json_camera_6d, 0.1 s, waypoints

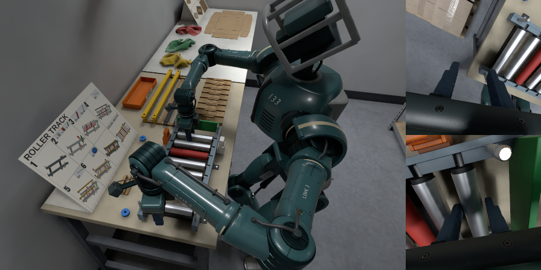R -52 2 1118, 10 71 70, 21 -70 69, 37. L -110 200 669, 0 71 70, -1 -70 71, 45. Base. Camera 843, 0 -71 -70
{"right": {"position": [-0.052, 0.002, 1.118], "rotation": [-0.974, -0.078, 0.214, 0.206, -0.698, 0.686], "gripper": 0.037}, "left": {"position": [-0.110, 0.200, 0.669], "rotation": [-1.000, 0.007, -0.002, -0.007, -0.700, 0.714], "gripper": 0.045}, "base": [0.000, 0.000, 0.000]}

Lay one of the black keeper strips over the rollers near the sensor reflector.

{"right": {"position": [-0.052, -0.003, 1.113], "rotation": [-0.972, -0.081, 0.221, 0.215, -0.691, 0.691], "gripper": 0.037}, "left": {"position": [-0.110, 0.199, 0.669], "rotation": [-1.000, 0.006, -0.004, -0.007, -0.702, 0.712], "gripper": 0.045}, "base": [0.000, 0.000, 0.000]}
